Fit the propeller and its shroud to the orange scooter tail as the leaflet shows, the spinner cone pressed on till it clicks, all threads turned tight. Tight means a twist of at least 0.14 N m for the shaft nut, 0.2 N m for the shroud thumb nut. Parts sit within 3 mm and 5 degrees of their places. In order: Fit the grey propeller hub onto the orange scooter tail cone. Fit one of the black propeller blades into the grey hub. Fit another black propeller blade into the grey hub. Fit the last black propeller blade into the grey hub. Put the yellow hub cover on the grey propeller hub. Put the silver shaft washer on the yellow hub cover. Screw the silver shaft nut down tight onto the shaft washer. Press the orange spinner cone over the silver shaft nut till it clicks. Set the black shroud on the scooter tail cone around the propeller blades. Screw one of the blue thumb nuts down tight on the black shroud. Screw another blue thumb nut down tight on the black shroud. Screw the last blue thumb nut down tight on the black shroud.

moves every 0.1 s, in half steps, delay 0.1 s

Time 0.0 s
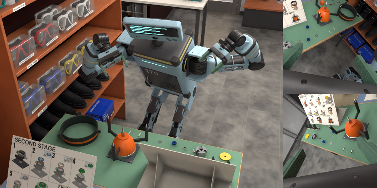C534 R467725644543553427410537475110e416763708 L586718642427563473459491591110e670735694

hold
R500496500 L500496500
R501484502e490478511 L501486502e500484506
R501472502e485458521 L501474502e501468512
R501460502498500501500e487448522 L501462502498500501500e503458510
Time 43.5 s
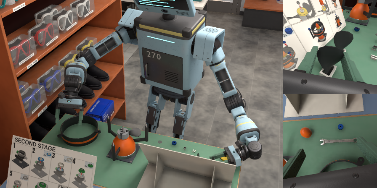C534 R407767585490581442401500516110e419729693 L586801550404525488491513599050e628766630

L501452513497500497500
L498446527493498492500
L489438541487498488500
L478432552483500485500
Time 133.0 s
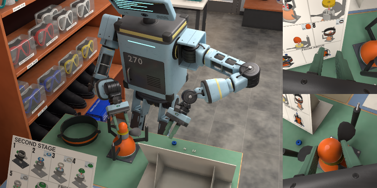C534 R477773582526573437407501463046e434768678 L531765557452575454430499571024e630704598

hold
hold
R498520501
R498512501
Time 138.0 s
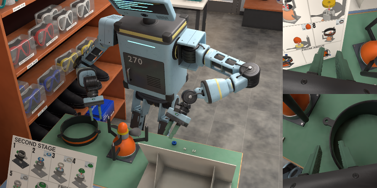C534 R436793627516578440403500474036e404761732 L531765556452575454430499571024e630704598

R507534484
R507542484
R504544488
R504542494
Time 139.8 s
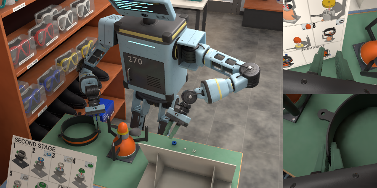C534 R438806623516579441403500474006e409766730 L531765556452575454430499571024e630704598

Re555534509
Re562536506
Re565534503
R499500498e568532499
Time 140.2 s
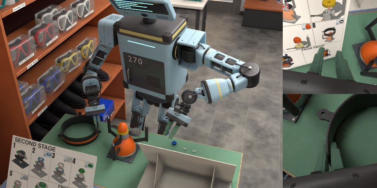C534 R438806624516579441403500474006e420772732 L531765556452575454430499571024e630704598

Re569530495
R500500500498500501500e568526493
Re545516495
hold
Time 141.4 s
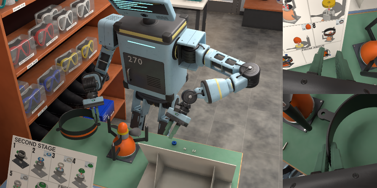C534 R438788619520579442405501468006e430778720 L531765556452575454430499571024e630704598

R537402458501474502500e456468397
R552410456501472502500e450456399
R564420456501472502500e454448404
R578434457498474501500e478454410
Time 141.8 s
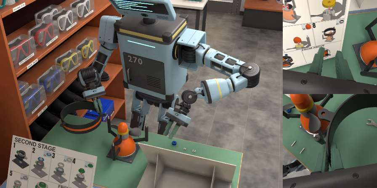C534 R446766610530580448413501451006e421771697 L531765556452575454430499571024e630704598

R590446461497474499500e490456418
R601460467497476499500e510466425
R603470473497482499500e534480433
R609484482497484499500e551494444
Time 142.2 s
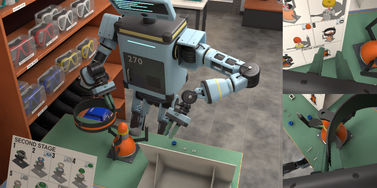C534 R466754602540580455424501435006e419761678 L531765556452575454430499571024e630704598

R610494490498488501500e556498455
R598502499496492501500e551504472
R580510508497494499500
R548530507
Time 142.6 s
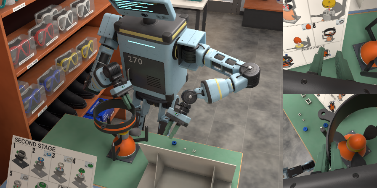C534 R489753599544579458431501428006e431760668 L531765556452575454430499571024e630704598

R519546504
R501556502498500501500
R498554501
R498546501
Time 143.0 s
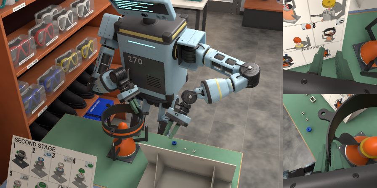C534 R496762600546579458432501427006e433765672 L531765556452575454430499571024e630704598

R500534500
R499518498
hold
R498500501
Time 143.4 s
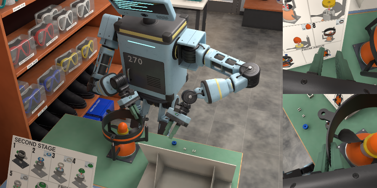C534 R496770600546579458432501427006e433767676 L531765556452575454430499571024e630704598

hold
R500500500
R500510500499500503500
R499522498497498503500
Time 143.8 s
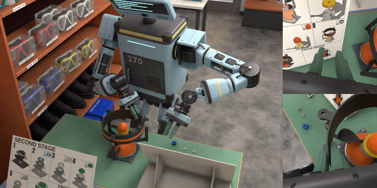C534 R496770600546579458432501427006e433767676 L531765556452575454430499571024e630704598

R499526498e504510516
R499522498
R499514498
R498510501
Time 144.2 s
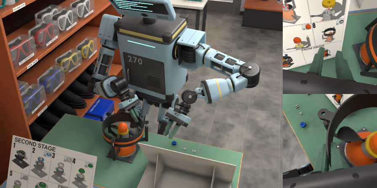C534 R496775600545579458432500426006e433769679 L531765556452575454430499571024e630704598

R500508500
R500508500
R500512500
R498516501
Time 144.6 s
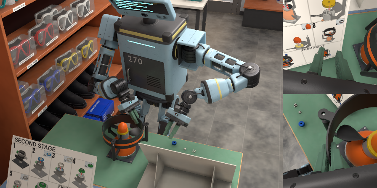C534 R496777600545579458432500426006e433769680 L531765556452575454430499571024e630704598

R498518501
R499518498
hold
R500502500
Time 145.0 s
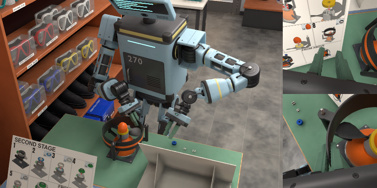C534 R496781600545579458432500426006e433770682 L531765556452575454430499571024e630704598

hold
hold
R500500500
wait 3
R500500500500500500518
hold
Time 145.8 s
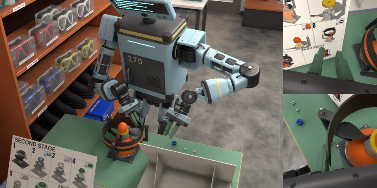C534 R496781600545579458432500427006e433770682 L531765556452575454430499571024e630704598

hold
hold
R500494500 L499500503503496501522
R499478503 L497498508511488502500
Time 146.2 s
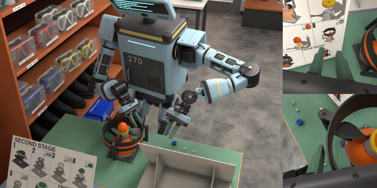C534 R496781600545579458432500427024e433770682 L531765556452575454430499571024e630704598

R497458503 L491500516525476503500
R495440504 L484508525537460503500
R485430501503506501500 L481522533548448501500
R467424498505522502500 L481534535551440500500
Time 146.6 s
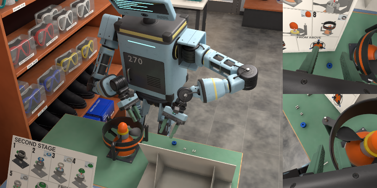C534 R495771600545579458432500427024e432768678 L528766561461583461415483550046e626705595

R446428493506536504500e476466464 L483542534549434498500
R418440489506544504500e441452474 L485550534545432495500
R394456487505544502500e417442489 L486560531544430492500
R385470486505540502500e417448506 L486570531540428487500
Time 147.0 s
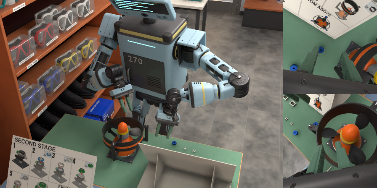C534 R480757598530582450414500449024e425760671 L525777568478595478403476495046e614709585

R384478487503536501500 L488578530535430484500
R384484487501534502500 L490582525528436485500
R385492486501530502500 L493574520520450486500
R383496485500528500500 L494554513513466491500e464524490
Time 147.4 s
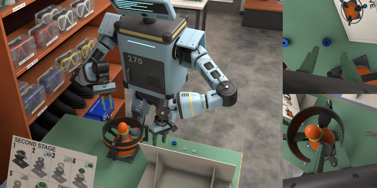C534 R454752596515583446403500474024e410752675 L522794574496600496417494444046e601718579

R383500485498526501500 L496532506507480495500
R384506487498524501500 L499514503
R386510488496520501500
R389520489498518501500
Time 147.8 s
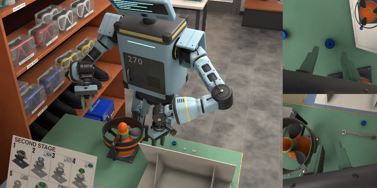C534 R428753592504582443400500493024e402750682 L522800576500600500425500434046e596721578

R392530488497518499500
R406540489497516499500
R426544492498512501500
R455538496498508501500
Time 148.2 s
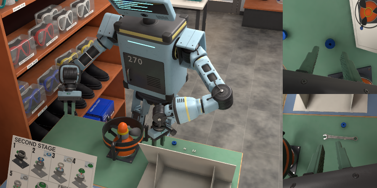C534 R406760590497582442400500505024e397749689 L522800576500600500425500434046e596721578

R480530499498504501500
R493514498
hold
R500500500
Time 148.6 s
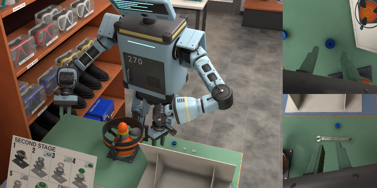C534 R402765589496581441400500508024e397750692 L522800576500600500425500434046e596721578

hold
L500506500
L501520497502500499500
L501534497
L501544497
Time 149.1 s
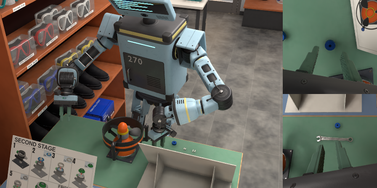C534 R402765589496581441400500508024e397750692 L522803576500600501425501434046e595722578

L501546497
L502538499
L500526500
L500512500
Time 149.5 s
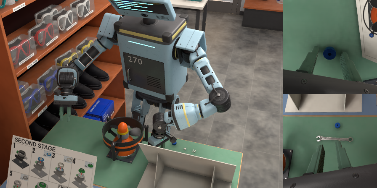C534 R402765589496581442400500508024e397750692 L522812575500600501424501434046e594726579

hold
hold
L500500500500500500460
L500500500500500500460
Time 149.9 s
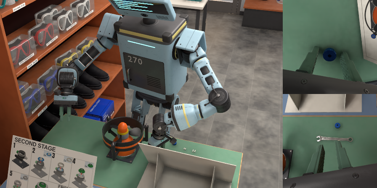C534 R402765589496581441400500508024e397750692 L522813575500600501424500434046e593727579

L500500500500500500460
L500500500500500500471
hold
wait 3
L500480500
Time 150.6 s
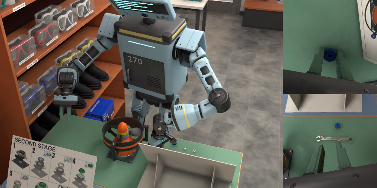C534 R402765589496581441400500508024e397750692 L522813575500600501424500434024e593727579

L500456500500494500500
L500430500500472500500
L499410503500448500500
L497396503499424498500e513462495
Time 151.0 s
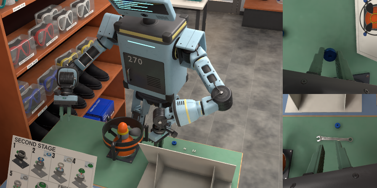C534 R402765589496581441400500508024e397750692 L522801575500600500435500424024e596724579

Re506504500 L496396506501406497500e506462493
L492406507502396499500e502470495
L491420510503394501500e498480494
L488428509502394499500e493484492
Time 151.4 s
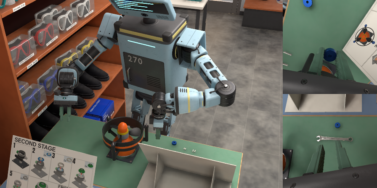C534 R402765590496581442400500508024e398751692 L521779577500600500502500400024e598716578

L487440509502394499500e486486492
L483448511500394500500
L483456513500394500500
L482468515501396502500
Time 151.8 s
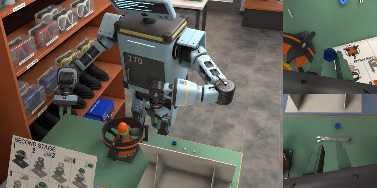C534 R402765589496581441400500508024e398750692 L517766579500600499574500433024e595713576

L477476518501398502500
L471492520502402499500e466504490
R500500500 L466506522500408500500e462508491
L469520520501432502500e468516495
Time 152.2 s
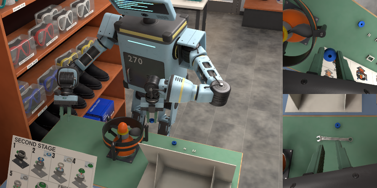C534 R402765589496581442400500508024e398751692 L512763583500600499600500502024e589714574

L479526517501460502500
L490520508500482500500
L497506503500494500500
hold
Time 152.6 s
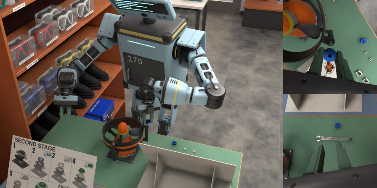C534 R402765589496581441400500508024e398751692 L508767586500600499596500529024e584717574

hold
L495504508
L492510518
L493514516
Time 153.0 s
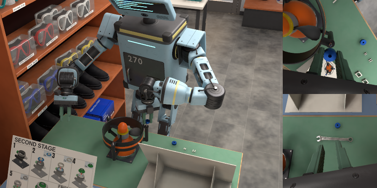C534 R402765589496581441400500508024e398751692 L507768587500600499596500529024e583717574

L495512508
L497510503
L500510500
L502510499
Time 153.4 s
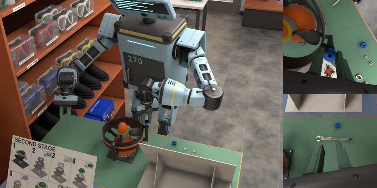C534 R402765589496581442400500508024e398751692 L506770589500600499596500529024e582719574

L500510500
L500512500
L500510500
L500506500
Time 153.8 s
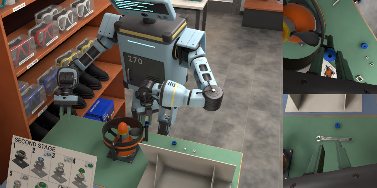C534 R402765589496581442400500508024e398751692 L506773589500600499596500529024e582720574

hold
hold
L498502501498546501500
L498502501498594501500
L498502501500610500500e500484496
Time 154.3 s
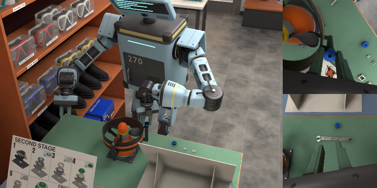C534 R402765589496581441400500508024e398751692 L507773589500600499599500516024e582720574

L498502501500610500500
L498502501500610500500
L499502503500610500500
L501502502499610498500e499486496
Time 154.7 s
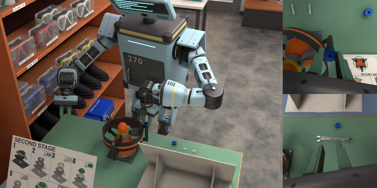C534 R402765589496581442400500508024e398751692 L506773589500600500578500438024e582717573

L501502502499612498500
L500502500497612499500
L500502500497610499500
L500502500497610499500e497486497
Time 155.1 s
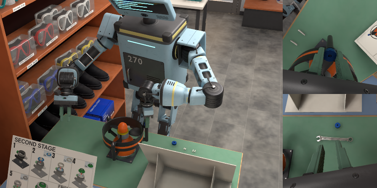C534 R402765589496581442400500508024e398751692 L506773589500600500505500400024e582715573

L500502500497610499500
L500502500497610499500
L500502500497610499500
L498502501497610499500e497486497
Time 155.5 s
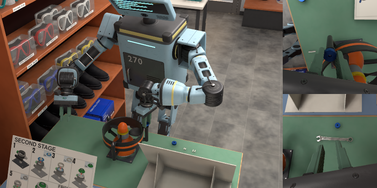C534 R402765589496581441400500508024e398751692 L507773589500600500429500429024e582712572

L498502501498610501500
L498502501500610500500
L498502501500610500500
L498502501500610500500e497488499
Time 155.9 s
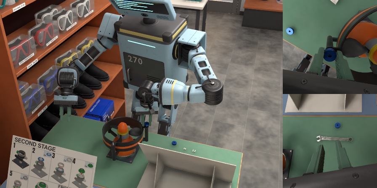C534 R402765589496581442400500508024e398751692 L507773589500600499400500505024e581710572

L498502501498610501500
L498502501498610501500
L498502501499610498500
L498502501499610498500e495488498
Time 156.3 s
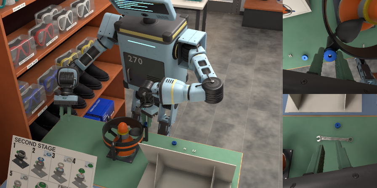C534 R402765589496581442400500508024e398751692 L507773589500600499437500578024e581708572

L498502501497602499500
L498502501498564501500
hold
hold
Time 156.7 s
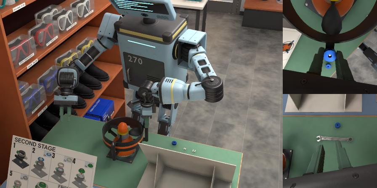C534 R402765589496581442400500508024e398751692 L507773589500600499501501600024e581706571

L498502501500500500500
hold
hold
L500500500500500500500
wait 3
L498500501500496500510
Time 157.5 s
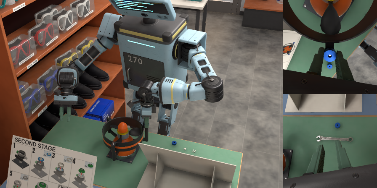C534 R402765589496581441400500508024e398751692 L507773589500600499503501600024e581706571

L498502501500484500509
L500502500500444500500
L500500500500406500500
L500500500500390500500
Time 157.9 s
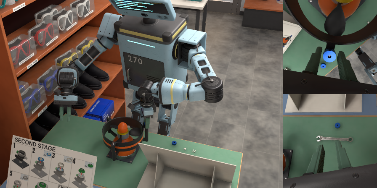C534 R402765589496581441400500508024e398751692 L507773589500600499474501596033e581707571

L500500500500386500500e500506500
L500500500500384500500
L500500500501386502500
L500500500501386502500
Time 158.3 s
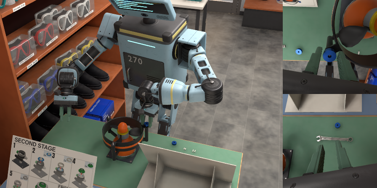C534 R402765589496581442400500508024e398751692 L506773589500600499409501542033e581709572

L502500499500386500500
L500500500500386500500e501506502
L500502500501384502500
L500500500501386502500
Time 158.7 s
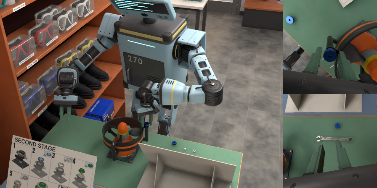C534 R402765589496581441400500508024e398751692 L507773589500600499409500458033e582711572

L500502500502386499500
L500500500502386499500e500508500
L500500500501386502500
L500500500501386502500
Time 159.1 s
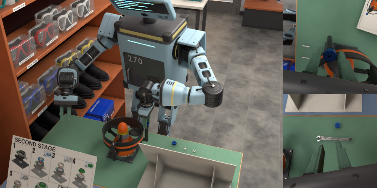C534 R402766589496581442400500508024e398751692 L507773589500600500474500403033e582714573

L500500500500386500500
L500500500500386500500e501508502
L500500500501386502500
L500500500501386502500
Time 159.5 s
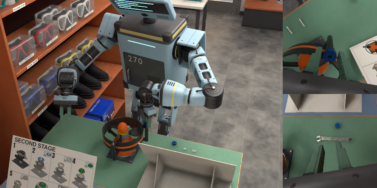C534 R402765589496581441400500508024e398751692 L507773589500600499558499418033e582716573

L502502499503384501500
L500500500503384501500e501510502
L500500500500386500500
L500500500500386500500
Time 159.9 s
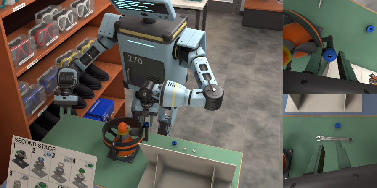C534 R402765589496581442400500508024e398751692 L507773589500600499600500493033e583719574

L500500500501386502500
L500500500501386502500
L500500500500394500467e499508503
L500500500500438500500
